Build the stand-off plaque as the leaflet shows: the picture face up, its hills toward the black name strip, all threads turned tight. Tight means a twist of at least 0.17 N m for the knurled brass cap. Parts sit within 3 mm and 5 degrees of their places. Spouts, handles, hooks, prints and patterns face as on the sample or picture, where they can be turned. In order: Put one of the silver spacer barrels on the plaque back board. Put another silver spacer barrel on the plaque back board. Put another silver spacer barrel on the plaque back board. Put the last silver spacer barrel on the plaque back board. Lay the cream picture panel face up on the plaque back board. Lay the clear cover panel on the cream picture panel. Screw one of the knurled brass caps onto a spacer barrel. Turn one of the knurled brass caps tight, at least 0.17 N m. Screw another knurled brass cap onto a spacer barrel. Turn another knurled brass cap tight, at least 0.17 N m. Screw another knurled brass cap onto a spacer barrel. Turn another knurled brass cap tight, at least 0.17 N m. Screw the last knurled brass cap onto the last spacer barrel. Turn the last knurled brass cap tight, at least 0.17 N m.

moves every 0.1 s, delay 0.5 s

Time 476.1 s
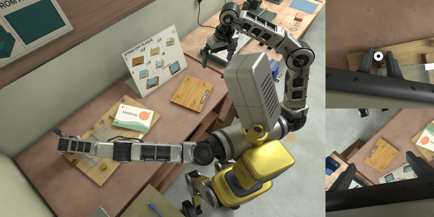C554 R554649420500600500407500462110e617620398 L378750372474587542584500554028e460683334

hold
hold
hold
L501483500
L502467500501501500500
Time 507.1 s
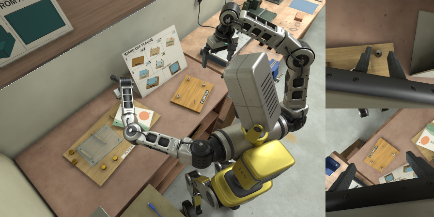C554 R554649420500600500407500462110e617620398 L434743450474591533578500562028e466701362

L500499500500500500488
hold
hold
hold
hold
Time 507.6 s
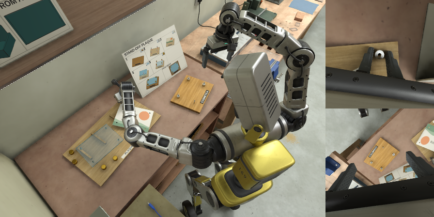C554 R554649420500600500407500462110e617620398 L434751449474591533578500562028e466704361

hold
L500484500
L502468500
L512459499500501500500
L525461498500502500500
L539474498500504500500
L550488497500506500500
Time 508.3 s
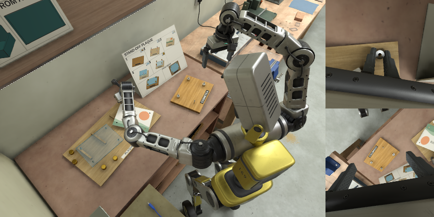C554 R554649420500600500407500462110e617620398 L434750449474591533578500562017e466703361

L555497497500506500500
L555500496499506500500
L555502496499506499500
L556502497500506499500
L556501497500506500500
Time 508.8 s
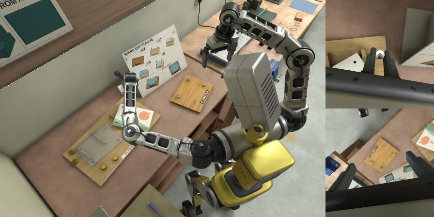C554 R554649420500600500407500462110e617620398 L444733449475590534580500560017e465698360

L556500497500506500500
L555500497500506499500
L555500496499506499500e509501519
L555500496499506500500e511500522
L555500497500506500500e514500525
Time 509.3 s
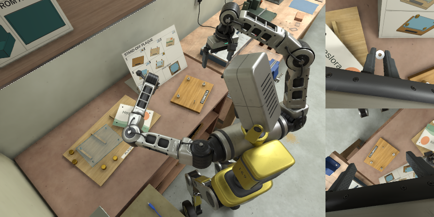C554 R554649420500600500407500462110e617620398 L474732447479590537586500550017e465700360

L555500497500506500500
L555500497500506500500
L556500497500506499500
L554500496500506499500
L548500496500505500500
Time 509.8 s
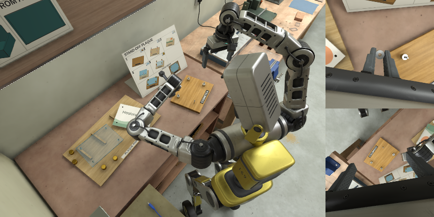C554 R554649420500600500407500462110e617620398 L503732445483591539591500541017e470701369

L540500497500504500500e523495522
L524500499e513493513
L508500500
L500501500500501500500
hold
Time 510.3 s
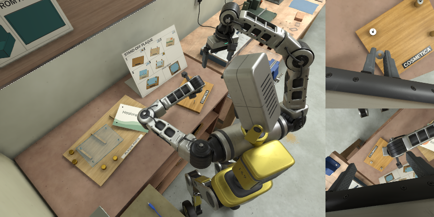C554 R554649420500600500407500462110e617621398 L533732444487590541595500530017e481702385

hold
L500508500
L500517500
L499518499
L499513500
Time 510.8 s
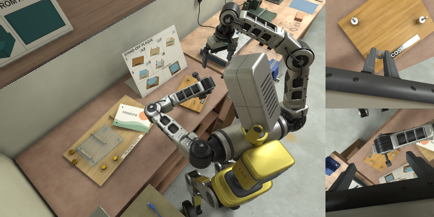C554 R554649420500600500407500462110e617621398 L544732443489590541596500526017e487700391

L500510500
L500508500
L500505500
hold
hold
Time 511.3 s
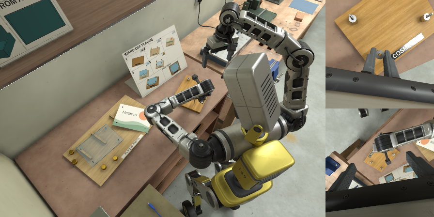C554 R554649420500600500407500462110e617621398 L544737443489590541597500526017e487703390

hold
L500507500
L500515500
L500519500
L500517500500500500518
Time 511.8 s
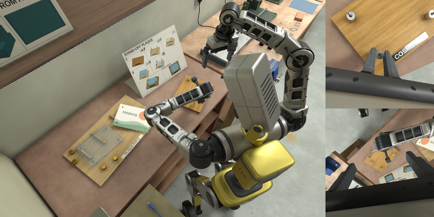C554 R554649420500600500407500462110e617621398 L544741443489590541597500526017e486705389

L500511500
hold
L500500500
hold
hold
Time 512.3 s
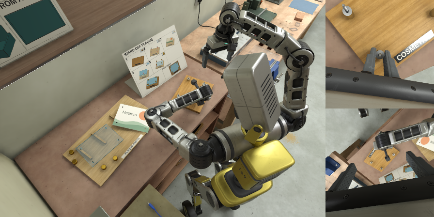C554 R554649420500600500407500462110e617621398 L544747443489590541597500526017e486707388

L498484499
L495469498500499499500
L486465493498493498500
L474471487496487496500
L463481481495481494500e475482479
L455491477494477492500e470484470
L452497475493476492500e470493464
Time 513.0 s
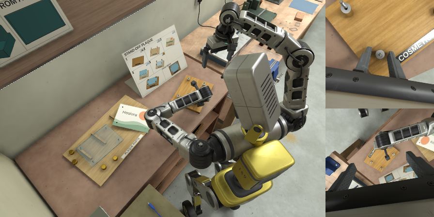C554 R554649420500600500407500462110e617621398 L544747443489590541597500526035e486708388

L451499474493476492500
L451499474493476492500
L452499474493476492500
L452499475493476493500
L452499475493476493500
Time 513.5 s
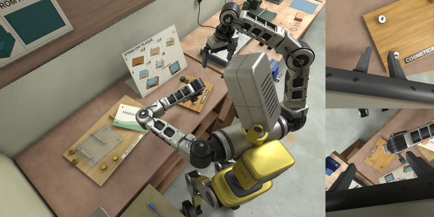C554 R554649420500600500407500462110e617621398 L531734436487593534588495547035e476699380

L454499476493475493500
L458500477493476493515
L466503482494482495500
L475506487494489497500
L486505493496495498500
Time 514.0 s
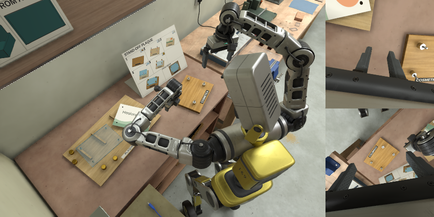C554 R554649420500600500407500462110e617621398 L503733421492599515554492583035e464699358

hold
hold
hold
hold
hold
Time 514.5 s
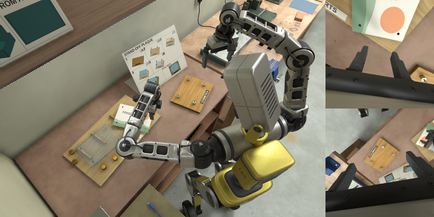C554 R554649420500600500407500462110e617621398 L482734410500600502520499598050e461697343

L501511500
L503523499
L504530499
L503530499
L502527500
L500523500
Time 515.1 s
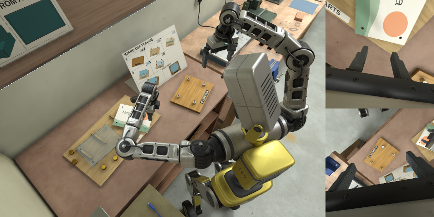C554 R554649420500600500407500462110e617621398 L481735410500600500519500598050e461697343

L496514501
L491504502
L488500502
L487499502
L488500502
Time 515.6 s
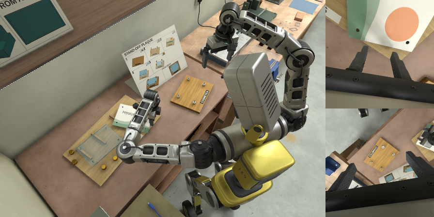C554 R554649420500600500407500462110e617621398 L483748409500600500519500598050e461701341

L489500503
L489500503
L489499502
L496497501
L503492499
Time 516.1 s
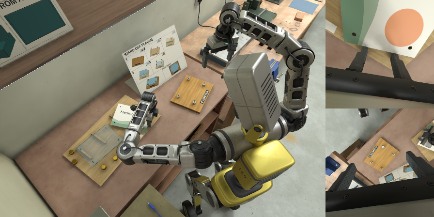C554 R554649420500600500407500462110e617621398 L478752410500600500519500598050e461702340

L506482499
L504472499
L502470500e499489504
L502474500
L501485500
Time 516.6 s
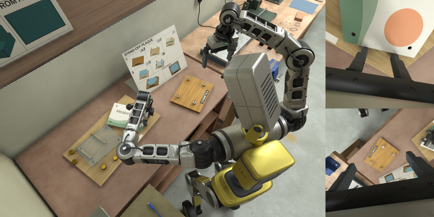C554 R554649420500600500407500462110e617621398 L473751411500600500519500598050e461702340

hold
hold
hold
L499510495500502500500
L498520491500504500500
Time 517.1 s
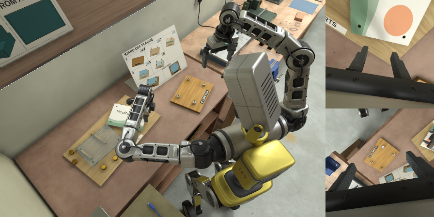C554 R554649420500600500407500462110e617620398 L475739411500600500519500598050e461698341

L498525488500504500500
L498525488500504500500
L497522490500504500500
L496518492500504500500
L493510496
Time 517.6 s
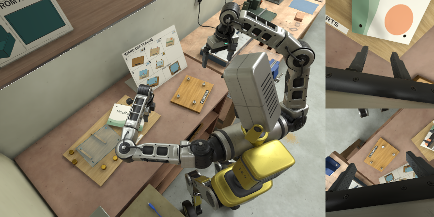C554 R554649420500600500407500462110e618620398 L475739410500600500520500598050e461698341

L490504500
L489500503
L489500503
L490499502
L491499502
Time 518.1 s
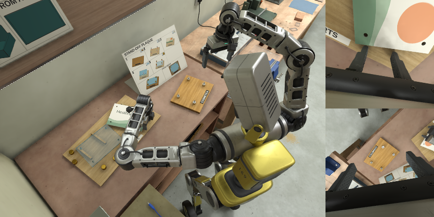C554 R554649420500600500407500462110e618620398 L474752404500600500528500596050e460699334

L497495501
L503490500
L505478499
L504468499
L502466499
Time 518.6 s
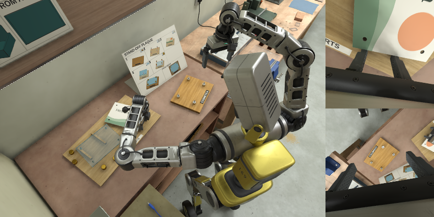C554 R554649420500600500407500462110e618620398 L468752405500600500528500596050e460699333

L502471500
L501483500
hold
hold
L500500500
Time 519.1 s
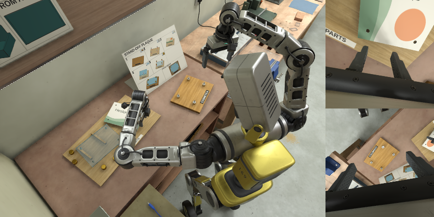C554 R554649420500600500407500462110e617620398 L469741405500600500528500596050e460697334

R498501500499502501495
R490508502497509504500e500504510
R480516504494516508494e501508520
R473521505492521510500e502510525
R471522505491524511494e502508520
R470522504491525511500e503506514
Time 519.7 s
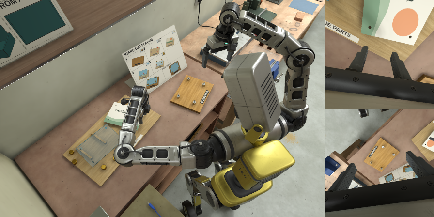C554 R554649420500600500407500462110e617620398 L469735405500600500528500596050e460696335

R471522504491524512495e504507515
R472521505491524512500e506506514
R473520506490525512500
R473519505489524511500
R474519505488523511500
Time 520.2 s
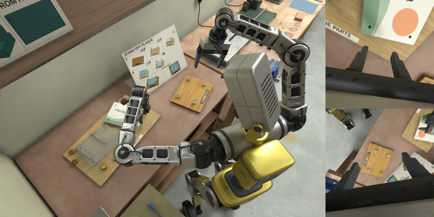C554 R545656422487599492402486487093e618624407 L469735405500600500528500596050e460696335

R474519505486522511500
R475518505485521512497
R477517504485521512497e501504506
R478517504485522512497e500502504
R478517505486522511500e498504504
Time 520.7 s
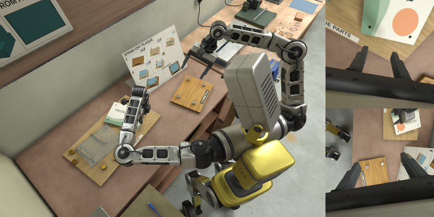C554 R530668424462592487412469535088e619627413 L469735405500600500528500596050e460696335

R477518506486521511500e495506506
R477519507485521512500e493507506
R478519506485521512500
R482516506484520512500
R485512505483520512500
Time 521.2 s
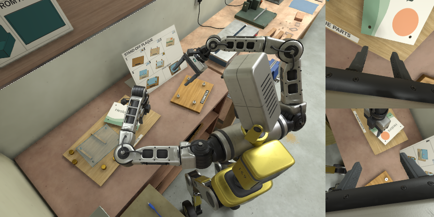C554 R516678427439577484441469575085e620629417 L469735405500600500528500596050e460696335

R488510506483520512500
R488510505484519512500
R487511506484519512500
R487511506483519512500
R488512506483519512500
